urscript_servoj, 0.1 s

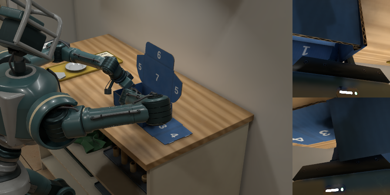R joints 102 37 -117 119 33 -68 101, 537 -126 44, 79 3 -61, -3 100 1, 2. L joints 81 32 -85 104 50 -82 71, 551 104 29, 57 2 -82, 3 100 5, 18. Torso joints 258. Base. Camera -378 -1295 964, 51 71 -50, 81 -58 0
servoj([1.7869, 0.6532, -2.0338, 2.0785, 0.5767, -1.1789, 1.7607]) # right
rq_move(250) # right
servoj([1.4196, 0.5583, -1.4906, 1.8129, 0.8672, -1.4395, 1.2356]) # left
rq_move(214) # left
set_torso([0.258])
set_base([0.000, 0.000, 0.0000])

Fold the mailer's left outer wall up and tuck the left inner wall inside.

servoj([1.7647, 0.6466, -2.0511, 2.0675, 0.5687, -1.1662, 1.7620]) # right
rq_move(255) # right
servoj([1.4359, 0.5314, -1.5150, 1.7924, 0.8574, -1.4896, 1.2126]) # left
rq_move(205) # left
set_torso([0.257])
set_base([0.000, 0.000, 0.0001])
